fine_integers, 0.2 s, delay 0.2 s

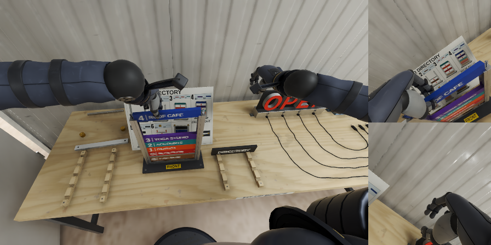R 527 -442 331, 39 -18 -90, 89 -16 42, 24, tips 15 27 124, 24 66 125, 6 67 125, -10 40 66, -21 39 60. L 484 -42 343, -1 -7 -100, -97 23 -1, 6, tips 15 -36 124, 23 -57 126, 5 -57 125, -10 -34 65, -21 -41 52. Base. Head -17 49. Camera 125 -23 699, 63 -19 -76, -29 -96 0
52721,-44234,33106,21169,17236,2689,2438,1535,2722,12396,2372,6636,12548,601,6684,12513,-971,3979,6609,-2095,3946,5963,48414,-4191,34336,19163,-24205,789,577,1523,-3618,12372,2342,-5716,12629,539,-5674,12523,-950,-3369,6503,-2122,-4062,5234,0,0,0,-2956,8559

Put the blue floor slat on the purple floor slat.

52725,-44227,33107,21167,17236,2688,2446,1526,2710,12397,2374,6631,12550,598,6676,12510,-975,3976,6587,-2074,3945,5980,48459,-4052,31222,19253,-24321,635,0,2029,-6972,10689,2045,-4079,11957,552,-4073,11672,-959,-3400,6471,-2089,-4025,5282,-2,0,-1,-2956,8559
